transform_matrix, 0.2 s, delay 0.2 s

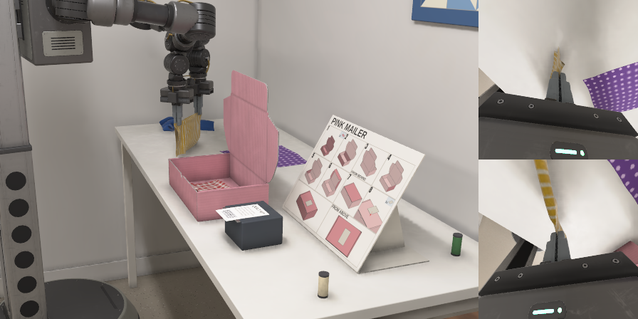R 454 -59 916, 0 0 -100, 69 -72 0, 2. L 597 76 914, -1 0 -100, 70 -72 -1, 2. Base. Camera -357 -2006 1412, 46 84 -29, 88 -48 1
right matrix: 0.724 0.690 0.000 0.454 0.690 -0.724 -0.002 -0.059 -0.001 0.001 -1.000 0.916; gripper: 0.002
left matrix: 0.719 0.695 -0.005 0.597 0.695 -0.719 0.002 0.076 -0.002 -0.005 -1.000 0.914; gripper: 0.002
base: 0.000 0.000 0.000

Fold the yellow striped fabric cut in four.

right matrix: 0.756 0.655 0.000 0.455 0.655 -0.756 -0.001 -0.075 -0.001 0.001 -1.000 0.916; gripper: 0.003
left matrix: 0.756 0.655 0.002 0.605 0.655 -0.756 0.005 0.052 0.005 -0.002 -1.000 0.913; gripper: 0.003
